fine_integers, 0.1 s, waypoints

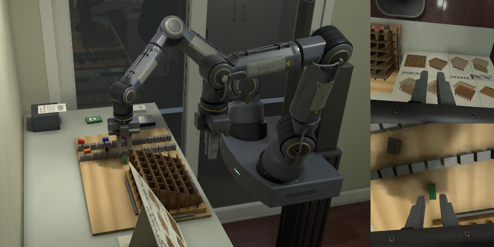R 528 -178 74, -1 1 -100, -100 9 1, 23. L 390 331 345, 0 0 -100, 1 100 0, 14. Base. Camera 780 1313 987, -27 -84 -47, -96 29 4
52845,-17798,7392,-21204,23156,150,2296,38956,33122,34517,-91,-31393,-45,1398,0,0,0

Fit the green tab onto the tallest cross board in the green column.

52825,-17764,6865,-21239,23104,62,2296,38934,33136,34522,-92,-31395,-58,1398,31,85,2
